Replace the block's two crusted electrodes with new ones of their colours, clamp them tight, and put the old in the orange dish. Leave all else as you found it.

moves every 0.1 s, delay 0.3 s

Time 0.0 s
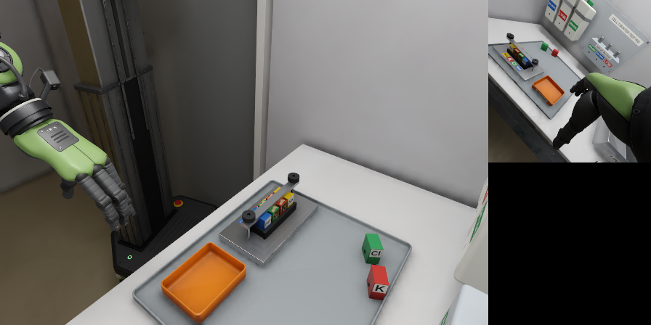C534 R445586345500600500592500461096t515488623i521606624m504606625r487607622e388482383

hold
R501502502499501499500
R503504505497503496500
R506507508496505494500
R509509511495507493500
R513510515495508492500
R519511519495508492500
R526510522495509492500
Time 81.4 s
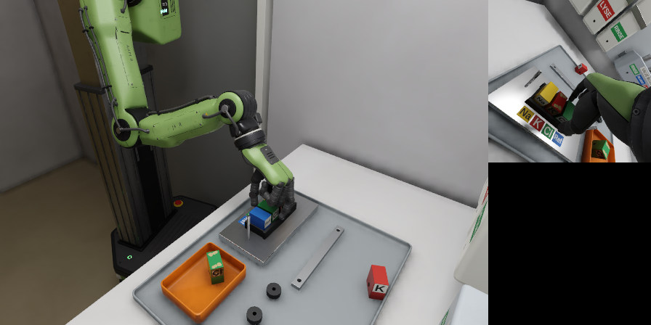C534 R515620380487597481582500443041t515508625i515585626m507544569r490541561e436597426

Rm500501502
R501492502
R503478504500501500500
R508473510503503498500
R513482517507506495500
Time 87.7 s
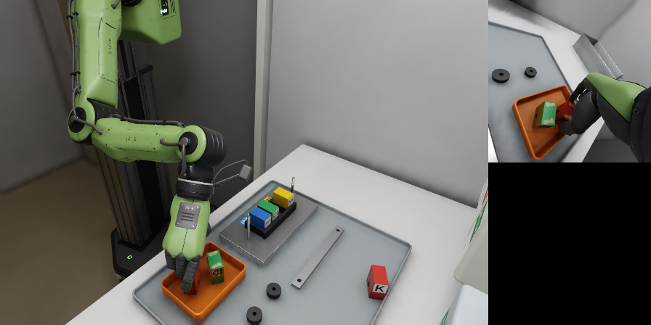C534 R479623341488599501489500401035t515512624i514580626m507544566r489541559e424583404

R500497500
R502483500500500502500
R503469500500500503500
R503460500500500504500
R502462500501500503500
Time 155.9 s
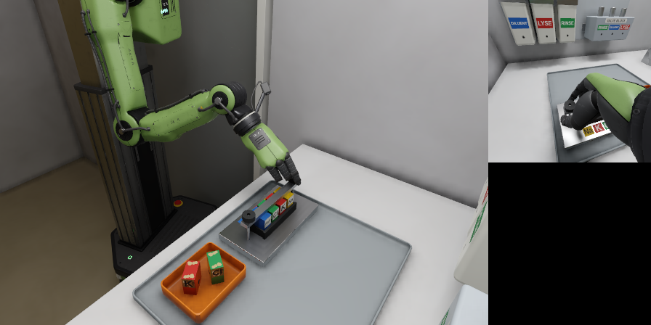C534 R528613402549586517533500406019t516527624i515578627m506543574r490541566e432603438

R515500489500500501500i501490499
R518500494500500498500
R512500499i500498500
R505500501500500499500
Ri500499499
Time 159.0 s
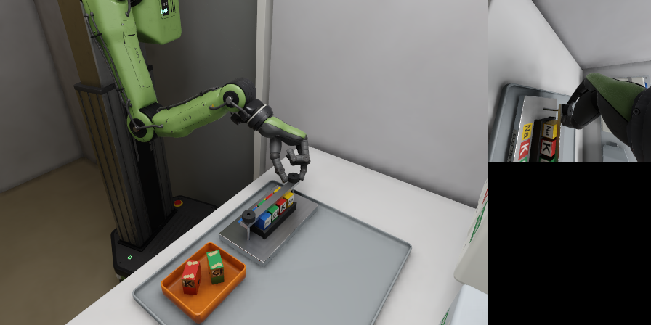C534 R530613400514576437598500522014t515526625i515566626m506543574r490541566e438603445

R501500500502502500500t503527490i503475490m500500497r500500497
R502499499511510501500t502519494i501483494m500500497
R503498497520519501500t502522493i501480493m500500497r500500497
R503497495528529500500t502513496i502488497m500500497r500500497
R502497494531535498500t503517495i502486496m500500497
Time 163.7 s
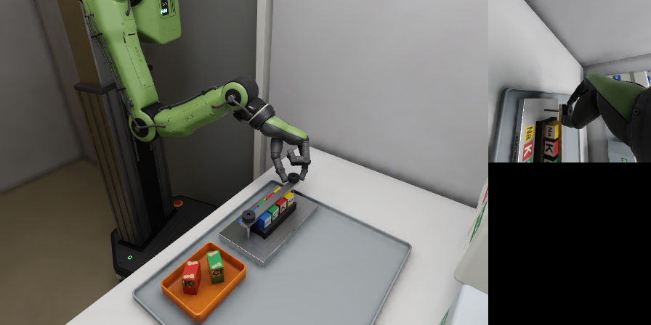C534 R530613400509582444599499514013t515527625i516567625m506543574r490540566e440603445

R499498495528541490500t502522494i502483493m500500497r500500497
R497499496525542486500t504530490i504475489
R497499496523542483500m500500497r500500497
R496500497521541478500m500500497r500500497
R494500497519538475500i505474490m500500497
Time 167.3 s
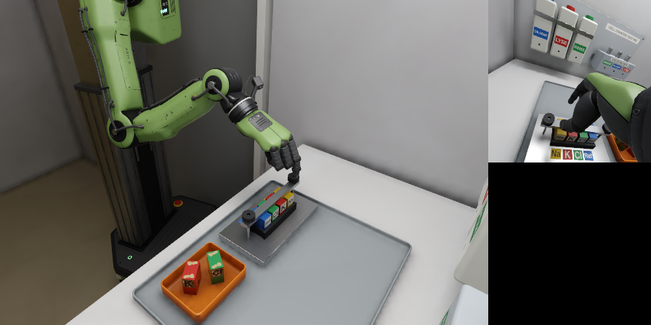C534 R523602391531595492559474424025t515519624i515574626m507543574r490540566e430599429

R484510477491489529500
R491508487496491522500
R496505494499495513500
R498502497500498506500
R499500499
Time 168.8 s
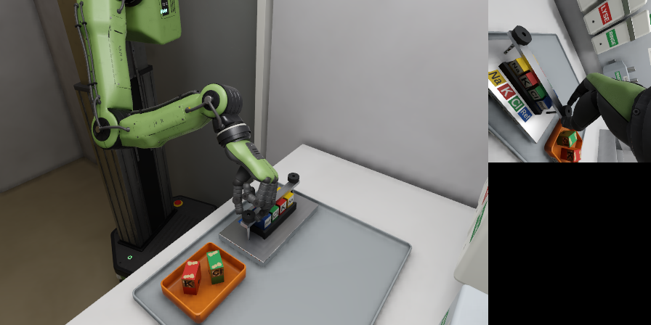C534 R505613368479589460588500453012t515528623i516565624m507543573r490540565e428594417

hold
Ri500499500
R500499501500500500500t500505500i500496500
Ri500495500
Rt500505500i500495500
Rt500504500i500495500
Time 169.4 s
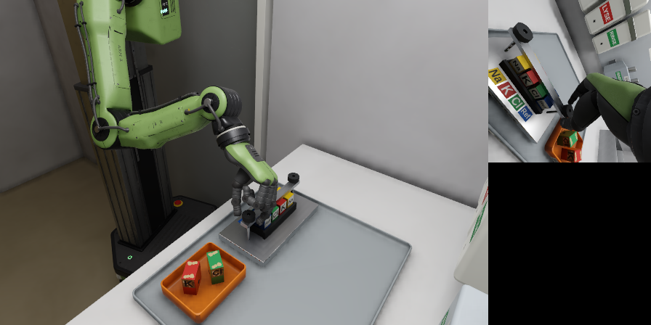C534 R505613368479589460588500453020t515523624i515571625m507543574r490540566e427594418

Rt500504500i500495500
Rt500501500i500498500
Rt501510497i502488496m500500498r500500499
Rt502521493i504478492m500500497r500500497
R500500500501502499500t503527489i505473488m500500497
R500499499505509497500m500500497r500500497
R500499498509519493500t502527490i504473489m500500497r500500497
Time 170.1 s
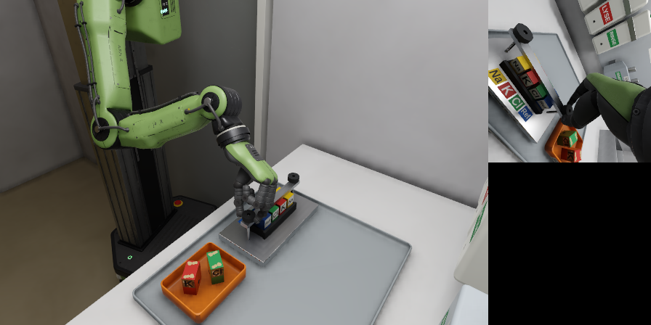C534 R505613368479589460588500453010t515529624i515565625m507543573r490540566e427594418

R500499497513529489500m500500497
R499498497515536485500t504527490i502473489m500500497r500500497
R499499498514539482500
R497499498511539480500t510527490m500500497r500501497
R494498498509538478500t511527490i504475490m500500497
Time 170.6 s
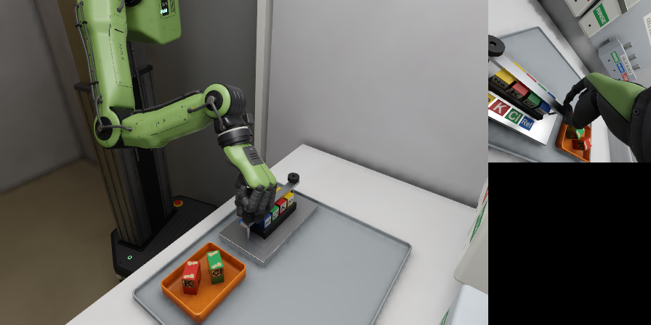C534 R505613367481596480570499429007t512530624i525561625m507543568r490540561e430592416

R493499498507536476500t513524491i504478491m500500497r500501498
R493500500504529477500t513522492i504479492m500501498r500501498
R494500501502522480500t511521493i503481493
R497499500501512488500t509520493m500501499r500501499
R498499500t510522492i503477491r500501499
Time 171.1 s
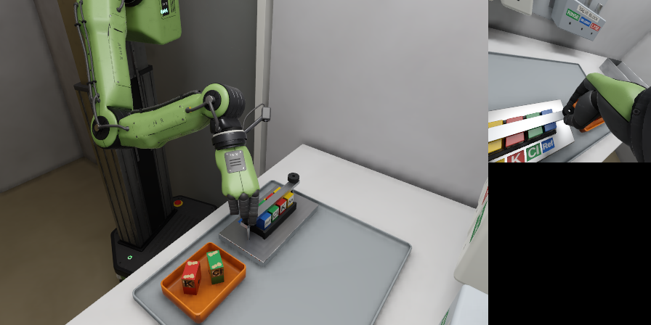C534 R505613367514599501512499401009t512530624i515563625m507544564r490541557e429591414

R499499500t510524491i504476491
Rt510525491i504475490r500501500
Rt510527490i503473489
Ri502473488
Rt505514496i501486495
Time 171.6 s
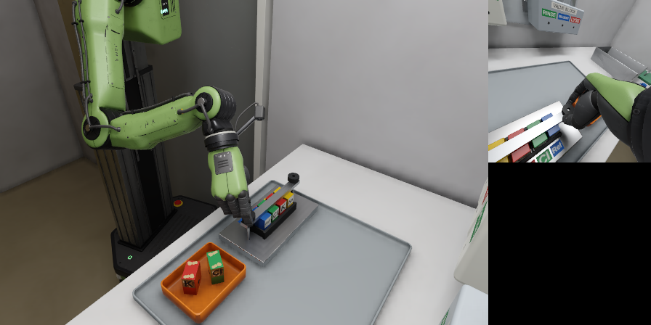C534 R504613367528596499497500400009t514530624i518564626m507545563r490543555e424592414

Rt500501500i503499500
Rt500499500i502501501
Rt500498499i501503500
Rt500497500i501503500
Rt501495500i501505500m500499503r500499502
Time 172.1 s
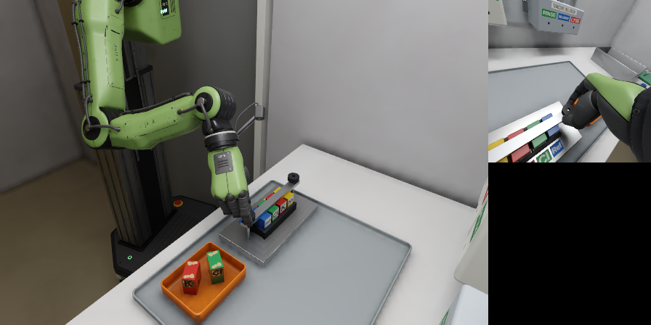C534 R504613367528596499497500400011t513529624i517565626m507545563r490543556e424592414

Ri499503500m500499506r500499505
Rr500499505
Ri498500499m499500506r500499505
Rm499500506r500499505
Ri499501500r500499504
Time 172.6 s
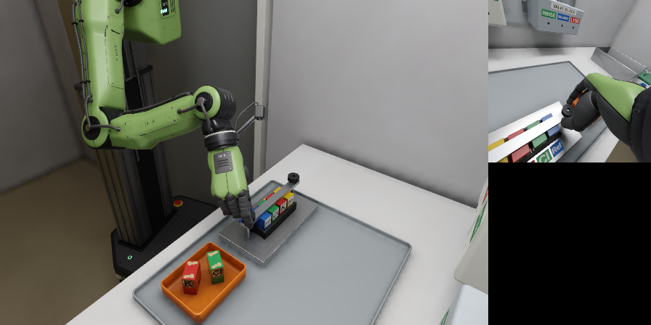C534 R504613367528596499497500400018t514524624i517570626m507544567r490542559e424592414

Rt501500500i499501500r500499503
R501500500500495505500
R503500500499485515500
R505499500496472524500
R506499501493460529500
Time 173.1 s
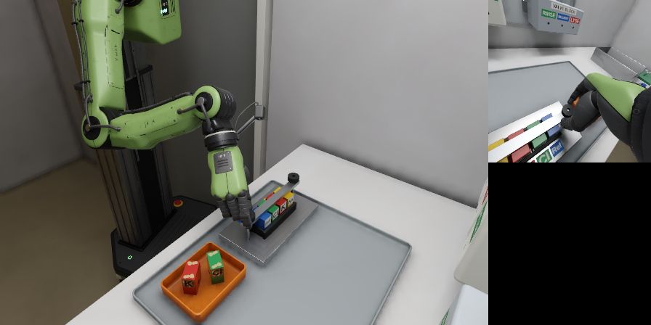C534 R504613367528596499497500400019t515523624i516571625m506543574r490541565e424592414

R505500503489453529500
R503501504485450527500
R502501505483453522500
R501501505483462516500
R501501504487474510500
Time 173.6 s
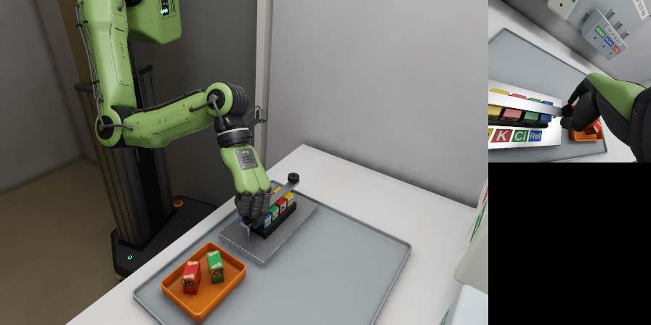C534 R505613367486598489556499417019t515523624i515571625m506543574r490540566e432591415

R500501502
R501501501498497501500
R501500501500500500500
hold
R500500500t500504500i500493500
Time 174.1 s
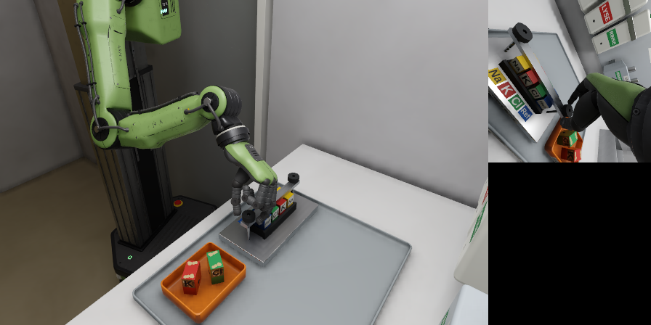C534 R505613368479589460588500453019t515523624i515571625m506543574r490540566e427594417

Ri500491500
Ri500496500
Rt500503500i500498500
Rt500503501i500501500
Rt500503500
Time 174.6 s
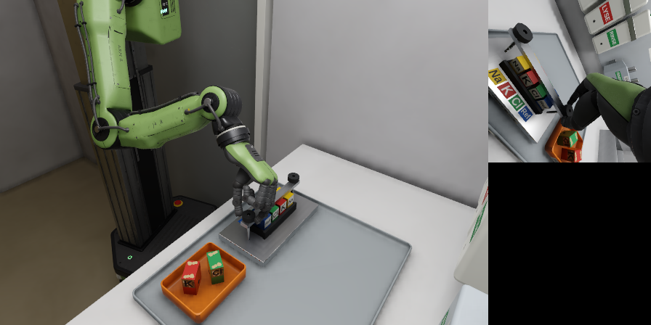C534 R505613368479589460588500453013t515526624i515566626m506543574r490540566e427594418

Rt500504499i500494499
Rt501514495i502483495m500500498r500500498
Rt502524491i504474490m500500497r500500497
Rt503526490i505473489m500500497
R500499500503505498500t502526490m500500497r500500497
R500499499507514495500i505473489m500500497r500500497
R500498497512524491500m500500497
R499498496514532487500m500500497r500501497
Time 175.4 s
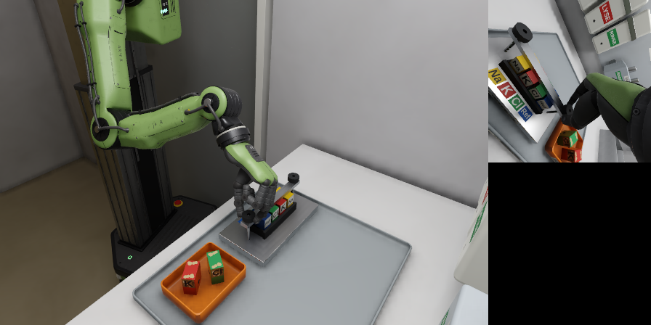C534 R505613368479589460588500453009t516530624i515564625m506544571r490540563e428594417

R497498496514537484500
R496498497513539481500t508527490i504475490m500500497r500501497
R495498498510539479500
R493499499508538476500t514526490i503476490m500500497r500501498
R492499500506534476500t516525491i503477491m500501498
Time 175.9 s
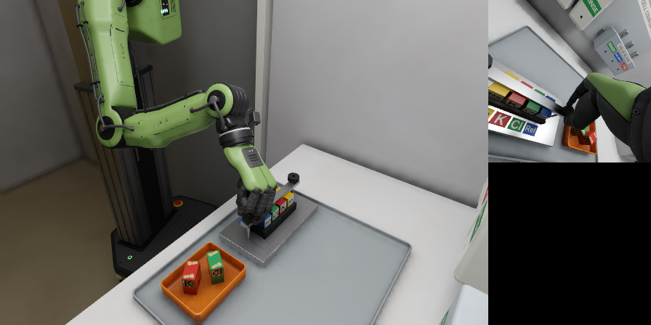C534 R505613367485598487560499420009t509530623i516562625m506544567r490541559e432592415

R492500500503527478500t518524492i503478491r500501499
R493500501502517485500t519523492i504478491
R495500501501508493500t519522493i503480492
R497500501500503498500t519521493i501479492
Rt519524491i502475489
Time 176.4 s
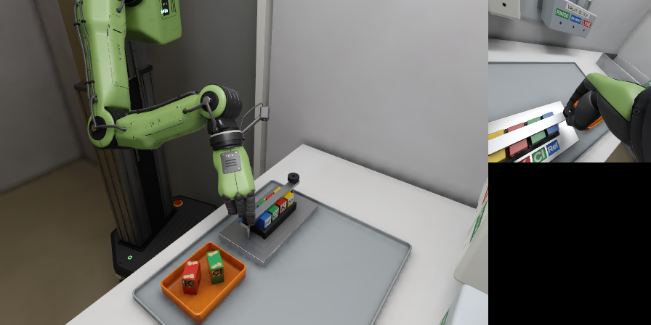C534 R505613367525597499501499400008t506531623i516563625m506545563r490543556e425592414

Rt518526491
R499499500t508513497i498486495
Rt495499500i490500500
Rt494498499i490503500
R499499500t499497500i497503500
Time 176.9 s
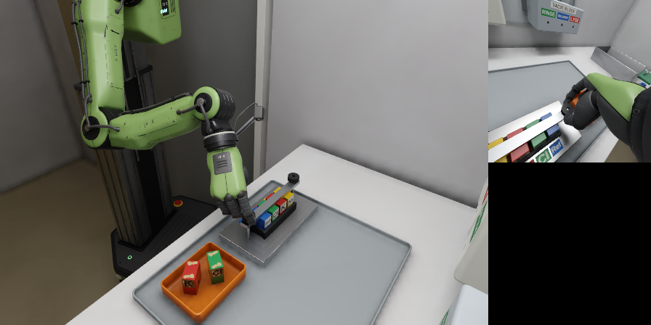C534 R503613367528596499497500400007t513531623i528562625m506545563r490543556e423592414

Rt501496500i499504500
R499499500t503492501i499508500m500499503r500499502
R499492502499499502500t504484501i498516500m500500506r500499505
R496480503498498504500t505479501i498520500m500500506r500499505
R490467508495496503500t504484500m500500506r500499506
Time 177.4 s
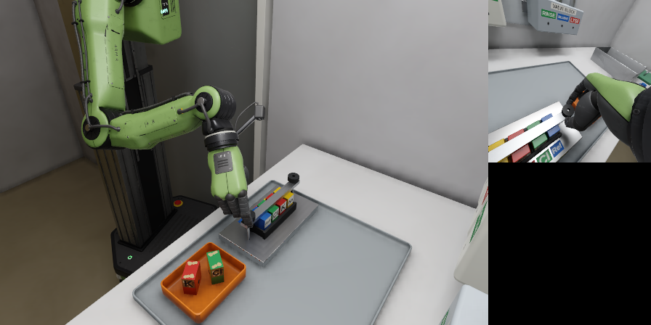C534 R504613367528596499497500400014t508527623i517567626m506545563r490543556e424592414

R485458516489492498500t503491500m500499505r500499505
R482452523485489494500m500499504r500499504
R480448526484488493500
R483456524485488495500t501500500
R487474520488488498500m500500501r500500501
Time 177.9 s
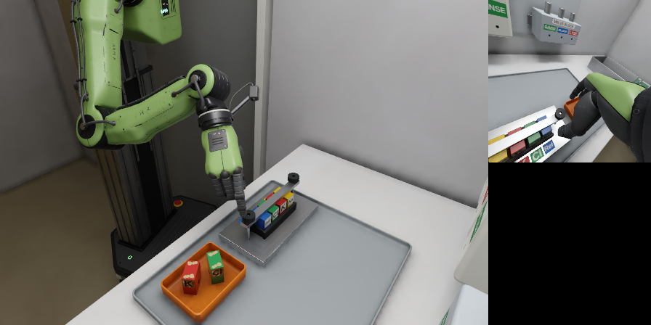C534 R500601370527596492503491400046t514505624i515589626m506544572r490541564e421590411

R492490514493491499500
R496498507497495500500
hold
R501500500500500500500
R501500500
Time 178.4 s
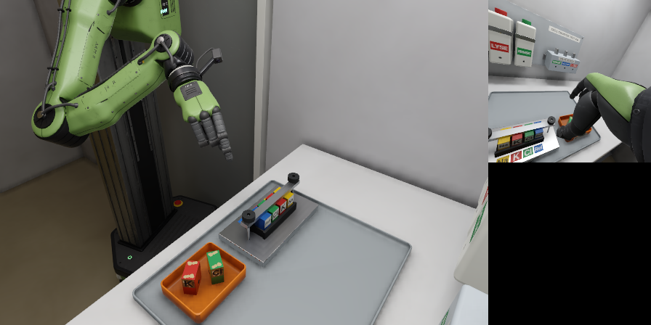C534 R492583380537590477521468407047t515504624i515589626m506543574r490540566e404583405

hold
R502501502499497503500t500509500i500494499
R507503504496491508500t500513500i500490499
R515506507493484514500t500512500i500489500
R522510512490477518500t500502500i500497500
